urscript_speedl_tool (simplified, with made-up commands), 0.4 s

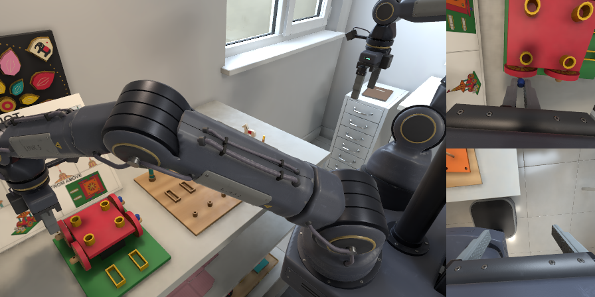R 443 337 829, 0 100 0, 71 0 71, 110. L -366 506 422, 0 100 0, 71 0 -70, 11. Base. Camera 600, 1 57 82, 100 -3 0

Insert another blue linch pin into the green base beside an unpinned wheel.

right: speedl(in_tool([0.000, 0.000, 0.000, 0.00, 0.00, 0.00]), a=5)
right: rq_move(0)
left: speedl(in_tool([0.005, -0.003, 0.024, 0.00, 0.00, 0.02]), a=5)
left: rq_move(255)
set_base([0.000, 0.000, 0.000])
